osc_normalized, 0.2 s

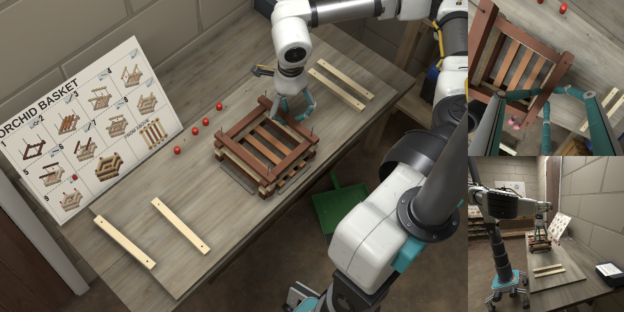R 419 -241 113, -1 -6 -100, 0 -100 6, 27, tips 0 -17 199, 18 12 200, -18 12 200. Base. Camera -75 430 1264, 38 -36 -85, -70 -71 -1

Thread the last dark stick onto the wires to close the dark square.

[0.001, -0.006, 0.003, 0.000, 0.000, 0.000, 0.65, 0.000, -0.041, 0.008, 0.008, 0.007, -0.002, -0.013, 0.005, -0.001, 0.000, 0.000, 0.000]
